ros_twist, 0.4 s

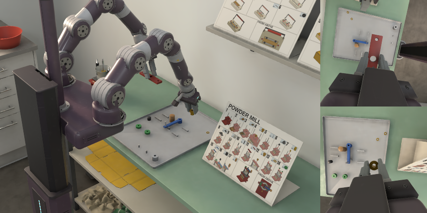R 575 -123 1025, 35 9 -93, 26 -97 1, 26. L 497 99 1147, -1 -41 -91, -100 0 1, 32. Base. Camera -827 -1580 2276, 54 66 -52, 77 -64 0

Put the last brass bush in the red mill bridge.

right_twist: {linear: {x: -0.103, y: 0.042, z: 0.200}, angular: {x: 0.00, y: 0.00, z: 0.00}}
right_gripper: {position: 0.016}
left_twist: {linear: {x: 0.000, y: 0.000, z: 0.000}, angular: {x: 0.00, y: 0.00, z: 0.00}}
left_gripper: {position: 0.000}
cmd_vel: {linear: {x: 0.000, y: 0.000}, angular: {z: 0.000}}
